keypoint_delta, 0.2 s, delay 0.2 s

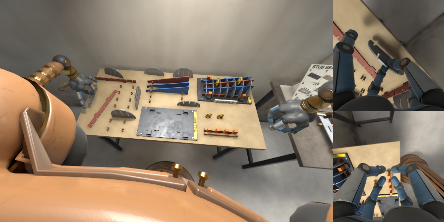R 567 648 270, 0 100 0, -83 0 -56, 29, tips 0 -25 179, 24 0 179, 0 24 179, -24 0 179. L -555 806 580, 6 100 -1, -99 6 8, 0, tips 0 8 178, 116 0 177, 0 -9 178, -116 0 177. Base. Head 17 62. Camera 867, 0 88 47, 100 0 0

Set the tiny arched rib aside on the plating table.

R500500500496500497504500502t500500499i500500500m500499500r501500500 L500508500t500473480i500500500m500539467r500500500 B500500500 E500500
